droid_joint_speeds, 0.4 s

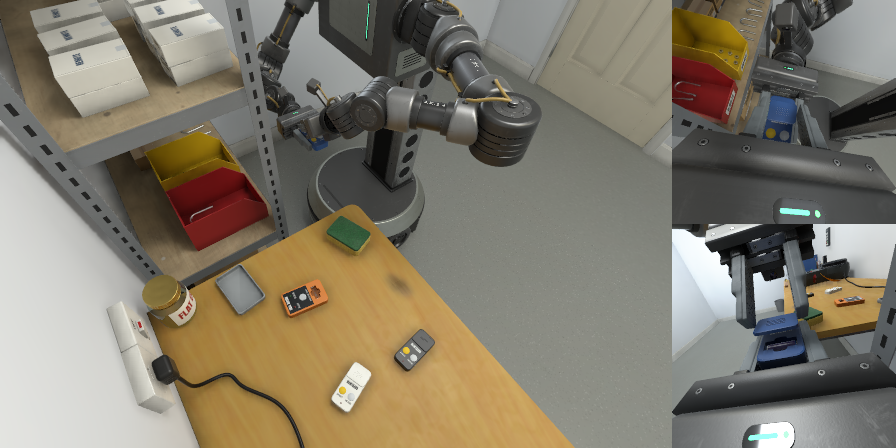R joints 34 6 -59 104 -31 -6 -139, 389 213 104, 1 100 0, 100 -1 1, 42. L joints 99 68 -101 133 -38 20 -107, 388 191 148, 0 -77 -64, -100 1 0, 39. Torso joints 595. Camera 764 848 772, -33 -47 -82, -83 56 1

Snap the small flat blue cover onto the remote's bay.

[0.00, 0.00, 0.00, 0.00, 0.00, 0.00, 0.00, 0.71, -0.11, -0.06, -0.02, -0.01, 0.06, -0.12, -0.06, 0.73, 0.000]
